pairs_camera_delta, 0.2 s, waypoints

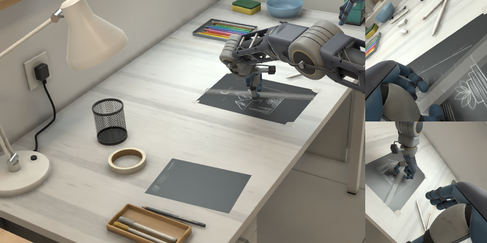R 455 -249 1551, 7 85 52, -84 -23 49, 81, tips 13 -10 103, 18 89 104, 3 90 105, -11 90 102. L 218 -77 1759, 21 85 48, -26 52 -81, 15, tips 14 -18 91, 15 -54 91, 5 -38 54, -9 -36 47. Camera 876, -7 -85 -52

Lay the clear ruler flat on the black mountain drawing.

R: position x=+0 y=+0 z=+0 rotation rx=+0.0 ry=+0.0 rz=+0.0 | L: position x=+0 y=+3 z=+2 grip=-4 thumb thumb_x=+0 thumb_y=-1 thumb_z=-1 index index_x=+1 index_y=+4 index_z=-2 middle middle_x=+0 middle_y=+0 middle_z=+0 ring ring_x=+0 ring_y=+0 ring_z=+0
